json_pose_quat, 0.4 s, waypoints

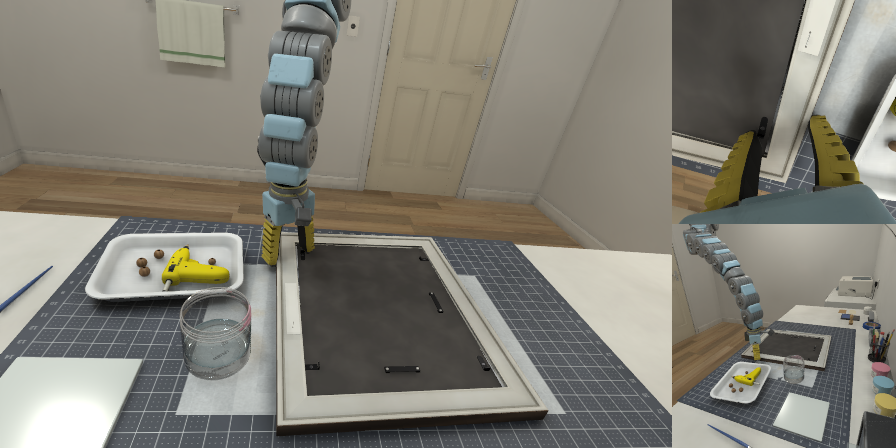R 570 -301 22, -4 6 -100, 54 -84 -7, 61. Base. Camera 1178 -311 436, -87 13 -48, 8 99 12
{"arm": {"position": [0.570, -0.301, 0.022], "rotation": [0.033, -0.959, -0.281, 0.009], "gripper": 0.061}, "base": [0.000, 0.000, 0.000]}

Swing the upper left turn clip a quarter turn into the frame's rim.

{"arm": {"position": [0.567, -0.299, 0.018], "rotation": [0.031, -0.958, -0.284, 0.010], "gripper": 0.044}}
